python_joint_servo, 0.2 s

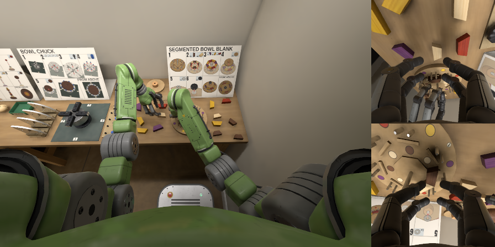R joints -32 -5 48 75 130 118 68, 531 35 80, 39 5 -92, -20 98 -3, 25, tips 18 -21 147, 18 21 146, -18 15 144, -18 -15 144. L joints 5 1 69 35 147 140 -66, 547 157 85, -5 -35 -94, 97 -22 3, 36, tips 18 26 147, 18 -26 146, -18 -26 147, -18 26 146. Torso joints 683. Base. Head 0 60. Camera 100 1 712, 49 0 -87, 0 -100 0
right.servo_j([-0.562, -0.088, 0.838, 1.301, 2.273, 2.064, 1.180])
right.gripper.move(0.025)
right.move_thumb(0.018, -0.021, 0.147)
right.move_index(0.018, 0.021, 0.146)
right.move_middle(-0.018, 0.015, 0.144)
right.move_ring(-0.018, -0.015, 0.144)
left.servo_j([0.096, 0.025, 1.200, 0.608, 2.574, 2.436, -1.153])
left.gripper.move(0.036)
left.move_thumb(0.018, 0.026, 0.147)
left.move_index(0.018, -0.026, 0.146)
left.move_middle(-0.018, -0.026, 0.147)
left.move_ring(-0.018, 0.026, 0.146)
torso.move(0.683)
base.move(0.000, 0.000, 0.000)
head.move(0.000, 1.052)

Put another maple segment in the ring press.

right.servo_j([-0.554, -0.101, 0.974, 1.273, 2.159, 2.267, 1.035])
right.gripper.move(0.026)
right.move_thumb(0.018, -0.020, 0.147)
right.move_index(0.018, 0.020, 0.146)
right.move_middle(-0.018, 0.019, 0.146)
right.move_ring(-0.018, -0.018, 0.145)
left.servo_j([0.082, 0.086, 1.110, 0.580, 2.638, 2.374, -1.202])
